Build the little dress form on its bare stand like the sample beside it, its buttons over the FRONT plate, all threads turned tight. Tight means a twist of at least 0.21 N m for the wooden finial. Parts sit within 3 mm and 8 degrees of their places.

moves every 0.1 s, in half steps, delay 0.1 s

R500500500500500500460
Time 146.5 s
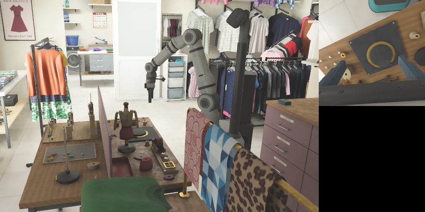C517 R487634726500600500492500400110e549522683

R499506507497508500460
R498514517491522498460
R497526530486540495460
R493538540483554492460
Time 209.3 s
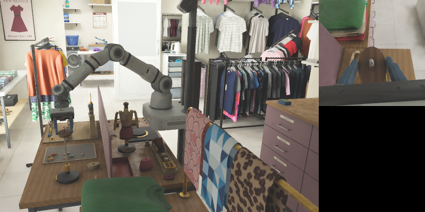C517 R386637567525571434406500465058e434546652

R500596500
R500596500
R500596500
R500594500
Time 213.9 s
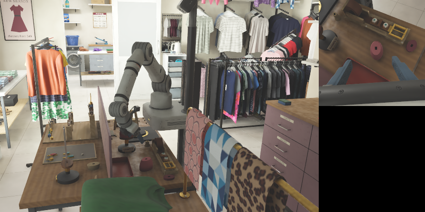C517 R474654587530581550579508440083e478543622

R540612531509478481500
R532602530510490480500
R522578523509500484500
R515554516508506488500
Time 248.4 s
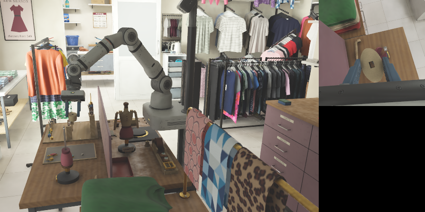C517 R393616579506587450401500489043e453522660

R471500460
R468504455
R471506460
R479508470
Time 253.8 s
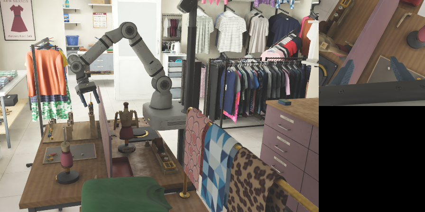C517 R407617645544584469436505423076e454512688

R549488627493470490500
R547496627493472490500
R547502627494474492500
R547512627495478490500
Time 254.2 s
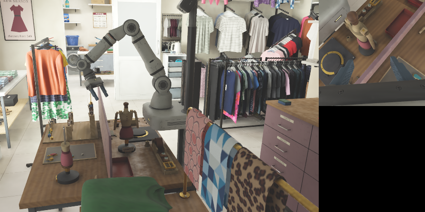C517 R416615671554580474453503412076e457510697

R544522627497480492500
R539536626501484493500
R535544622503486494500
R535552619504486496500
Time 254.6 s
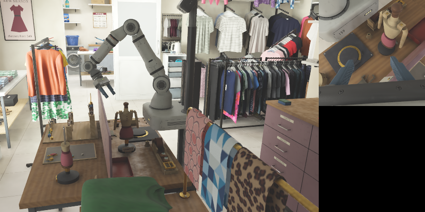C517 R425620697561577479464503407076e455511706

R532556619504486496500
R532562619504486498500
R531564618503486500500
R530568615504486501500
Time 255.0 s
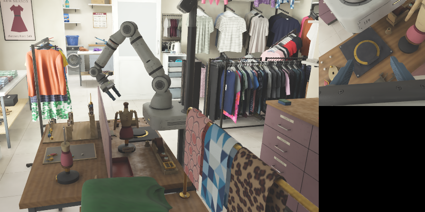C517 R431631721564576486473505404076e449515717

R530570612503484503500
R530572612502482504500
R530574609500482506500
R530580606500482506500
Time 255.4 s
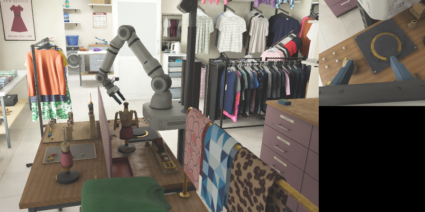C517 R437645743564577493483505402076e444522730

R530584601499482504500
R531586588496484504500
R527582571496488504500
R522568544496492502500
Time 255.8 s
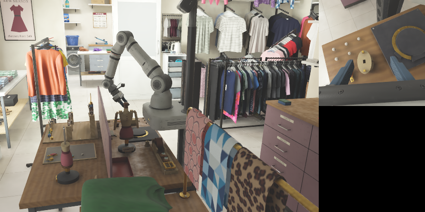C517 R444662763562579498494502400076e440533744

R514550521497496500500
R506526505
hold
hold
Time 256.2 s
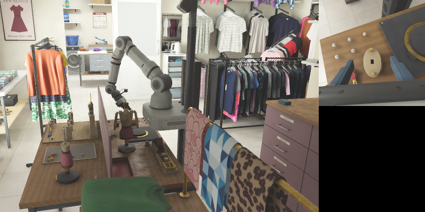C517 R446670767562579498496500400076e438538748

R500500500
R500502500
R504514501
R507528501
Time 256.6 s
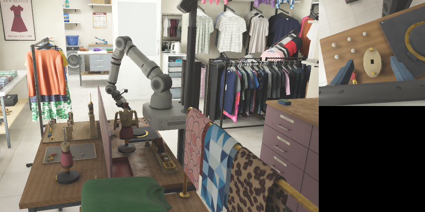C517 R446671767562579498496500400076e438539749

R510540501499498501500
R513548501
R514548499
R511544500
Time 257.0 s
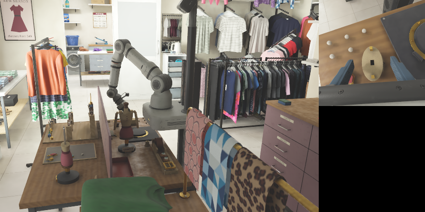C517 R449681767561579498497500400076e435546752

R508534500
R506524500
R503512500
hold
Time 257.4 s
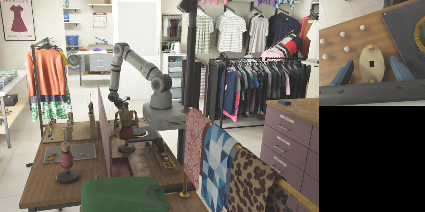C517 R450686767561579498497500400076e433550754

hold
R500500500500500500460
R500500500500500500460
R500500500500500500460
R500498500500500500460
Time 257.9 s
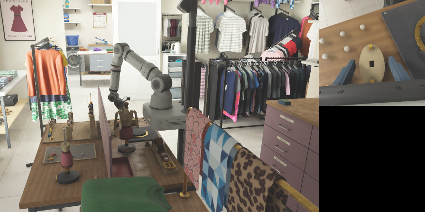C517 R450686767561579498497500400060e433550754

R500498500500500500460
R501500501500500500490
R501494501500500500490
R500480500501500499490
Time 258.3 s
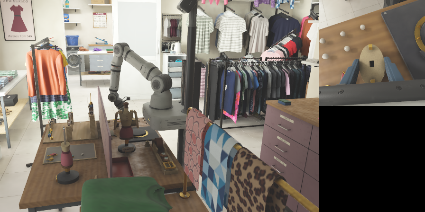C517 R450686767561579498497500400051e434550754

R500460500
R501440499500500500500
R501444499
R500468500
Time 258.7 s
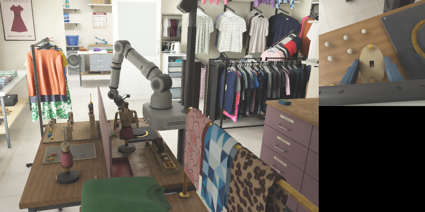C517 R450677767561579499497500400051e438541751

hold
hold
hold
R500476500
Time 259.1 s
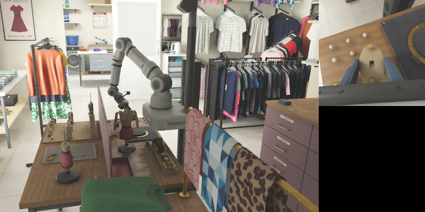C517 R450675767561579498497500400051e438540751

R499448501503502500500
R499414501501502499500
R499392501500502497500
R499378501498502496500
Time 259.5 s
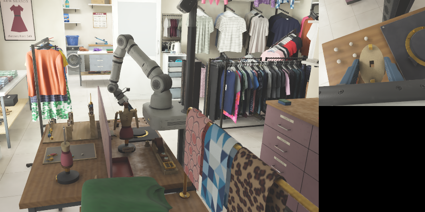C517 R450662767562579499497501400051e445529745

R499374501498502496500
R500372503498502496500
R500372500
R500372500499500499500
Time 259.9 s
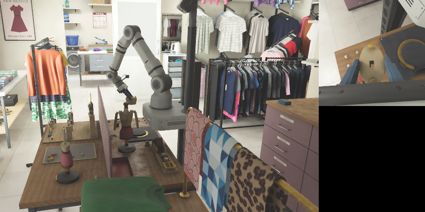C517 R449636768563578497495500400051e459515736

R501374499
R501378499499498501500
R503388500500498503500
R503410500501498501500
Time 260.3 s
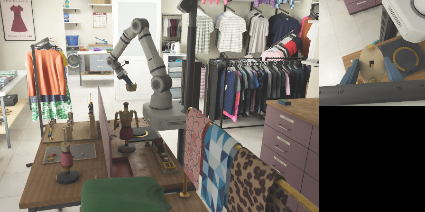C517 R450611767562578497496499400051e473505725

R501438499501498501500
R499468499
hold
hold
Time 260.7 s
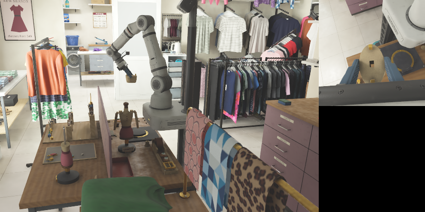C517 R450600767561579498497500400051e477503722

hold
hold
B500500501
B497500508
B492500521
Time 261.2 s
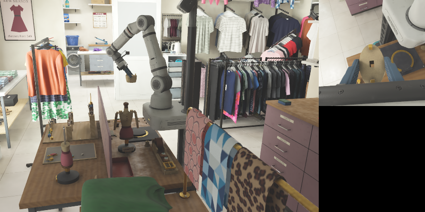C517 R450600767562579498497500400051e477503722

B486500539
B481500557
B476499575
R499500499 B472498591
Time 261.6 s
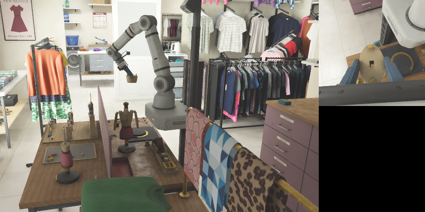C517 R451600763561579504506500400051e483503721

R500500500500498500500 B470498601
B471499607
R498498496 B471498611
B471496609
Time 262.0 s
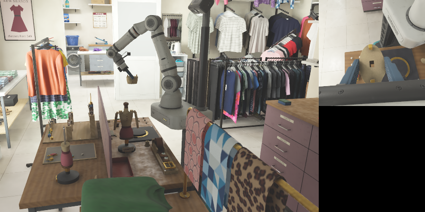C517 R453600752559579517527500404051e492503718

B475498599
B482501586
B486498568
R499502504 B490496547
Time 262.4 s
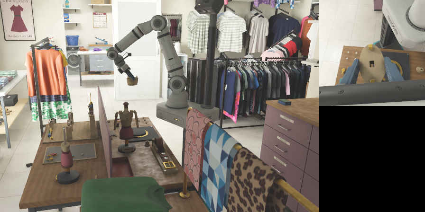C517 R455599740555579528544501410051e499503714

hold
R500500494500502500500
R500498497
hold
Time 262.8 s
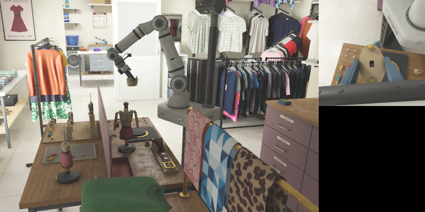C517 R454600738554579529547500412051e500503713

hold
hold
hold
hold
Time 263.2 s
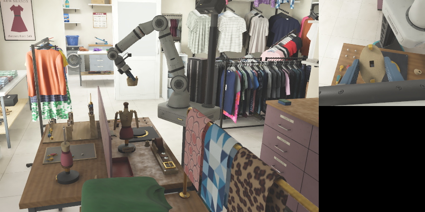C517 R454600739554579529547500412051e500503713

hold
hold
B500500500
B503500505
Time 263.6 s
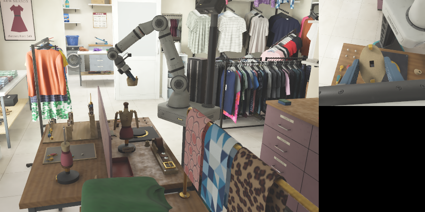C517 R454600739554579529547500412051e500503713

B511500516
B521501533
B531502554
R497500494 B539503573
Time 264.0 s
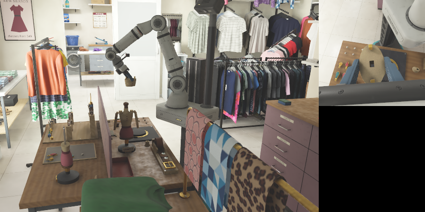C517 R449600730553579531550500413051e495503706

R500500497 B545504590
R498500496 B548506600
B549507605
R500498497500498500500 B548507603
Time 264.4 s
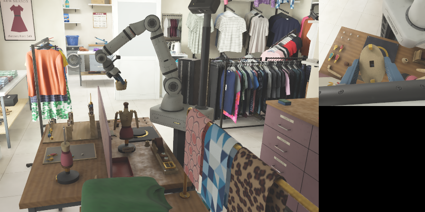C517 R435600698547579540565500424051e486503684

B544509594
R503500500500500500500 B537510580
B527510560
B517513531
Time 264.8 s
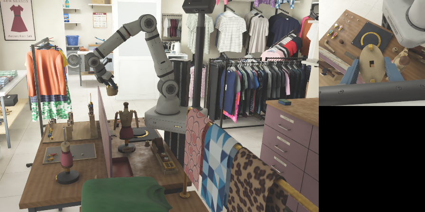C517 R428600664536579550580500441051e481503661

R500498506
R504498498 B498500496
B492502488
B489505488
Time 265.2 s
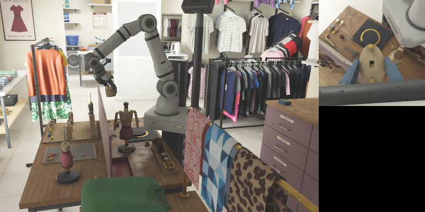C517 R427600663537579550581500441051e480503661

hold
hold
hold
hold
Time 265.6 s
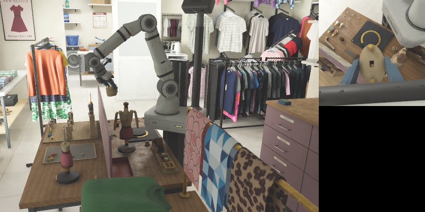C517 R428600667538579549579500439051e481503663

hold
hold
hold
hold
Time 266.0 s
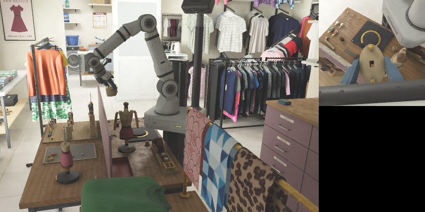C517 R429600667537579549579500439051e481503663

hold
B500500500
hold
hold
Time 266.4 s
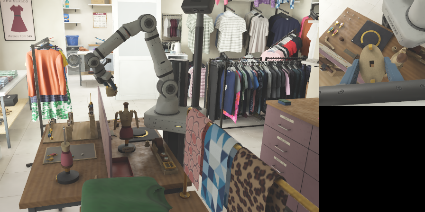C517 R429600667537579549579500439051e481503663

hold
hold
hold
B498500498
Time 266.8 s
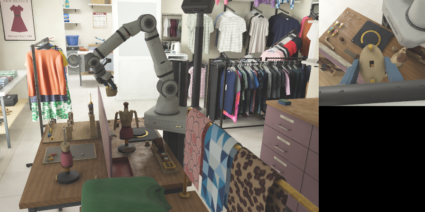C517 R429600667537579549579500439051e481503663

B496500495
B495500492
B495500489
B500500500
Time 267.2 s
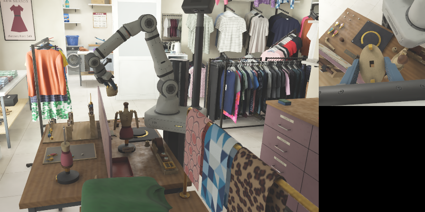C517 R429600670538579548579500438051e481503665

R497496486499512504500
R488492462496528510500
R480498436492550514500
R474508416489568517500
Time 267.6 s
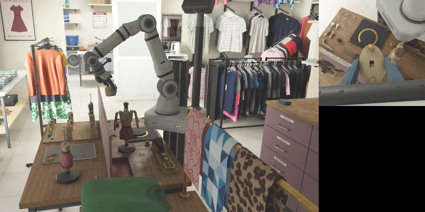C517 R427599662541583539566503425051e480504664

R466520395489580515500
R460522384489586512500
R455522386488590508500
R451520385489590503500
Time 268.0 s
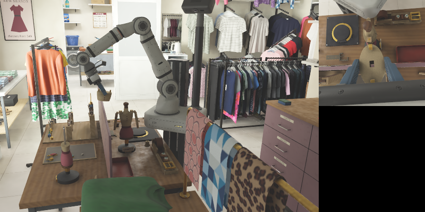C517 R420603640547588506513500401051e471508661

R448520382490590499500
R442518377490592496500
R438516375490592493500
R434514374490592491500
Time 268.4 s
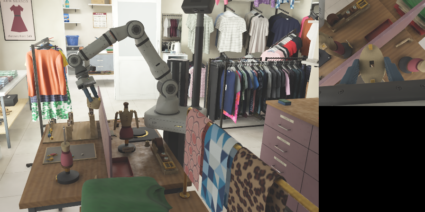C517 R409607615542586472451495413051e462513658

R432514376490588488500
R434512383489582485500
R445508406491568486500
R459506432494550489500
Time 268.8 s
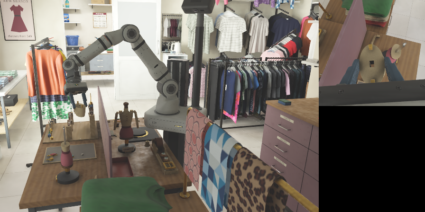C517 R396609592527580447412498453051e456518653

R477504463497528494500
hold
hold
hold
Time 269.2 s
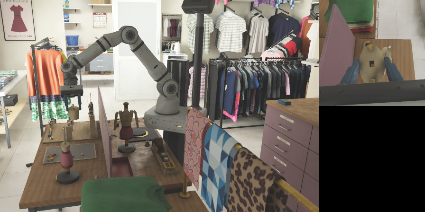C517 R393610587522579443407500464051e456519652

R491500478
R480500454
R472502433
R470502426
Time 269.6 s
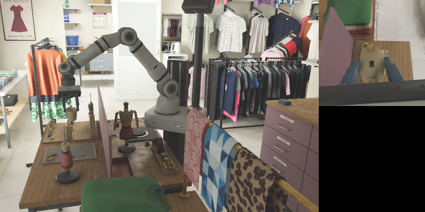C517 R390610579522579443407500464051e453523647

R473504435
R480508451497502500500
R489510474
R495510490
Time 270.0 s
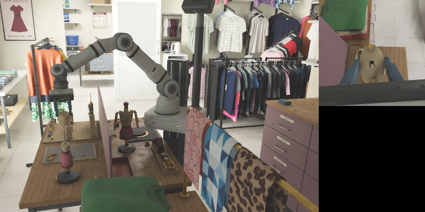C517 R385612569522579443407500464051e448529642

R500514497
R500520500
R500522500
R500518500
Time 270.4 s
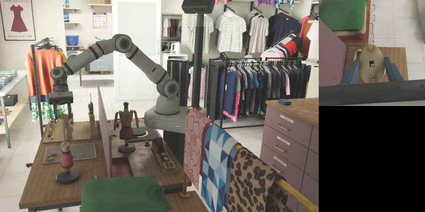C517 R385616568522579442407500465051e447530641

R500514500
R501510501
R501506501
hold
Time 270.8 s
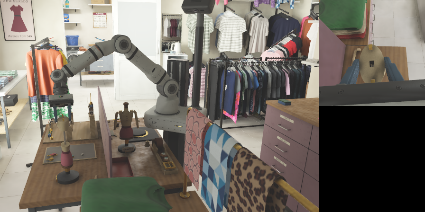C517 R385618568522579442406500465051e447531641

hold
R501514501
R501530501
R501544501
R501552501
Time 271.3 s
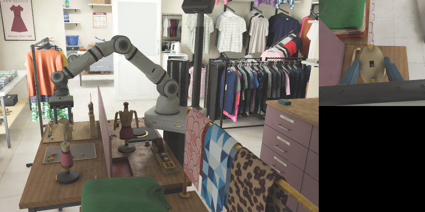C517 R385622568522579442407499465051e445533640

R501560501
R501560501
R501550501
R501534501
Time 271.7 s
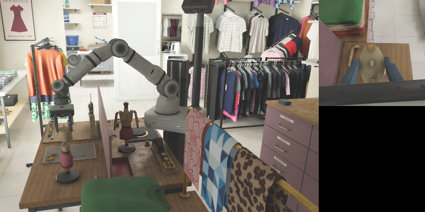C517 R385634568522579442406499465051e442538638

R501522501
R501514501
hold
hold
